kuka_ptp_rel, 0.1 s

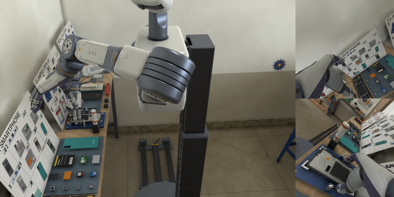R joints 29 45 -43 100 84 -72 -59, 448 -171 25, -2 1 -100, -3 100 1, 70, tips 15 5 125, 24 90 125, 6 90 125, -10 43 56, -22 42 51. L joints 8 125 19 138 102 -59 59, 390 261 399, 0 0 -100, -100 0 0, 96, tips 15 12 123, 21 -106 124, 4 -106 125, -13 -107 122, -28 -104 102. Torso joints 752. Base. Camera 104 1003 902, -1 -84 -55, -100 2 -2

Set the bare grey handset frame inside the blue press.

R: PTP_REL {A1 0.05, A2 -0.06, A3 -0.04, A4 0.00, A5 -0.07, A6 -0.02, A7 0.08}
R: GRIP(55.2)
L: PTP_REL {A1 0.07, A2 -0.14, A3 -0.14, A4 -0.02, A5 -0.06, A6 -0.04, A7 -0.11}
